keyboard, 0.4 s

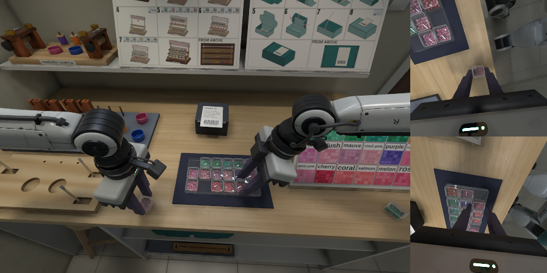R 107 441 240, -31 95 1, -4 0 -100, 42. L -164 454 194, 0 100 0, -17 0 -99, 38. Base. Camera 482, 0 72 69, 100 0 0

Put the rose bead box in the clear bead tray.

R> d9 r15 s10 e3 l2 L> d3 r22 w1 x6
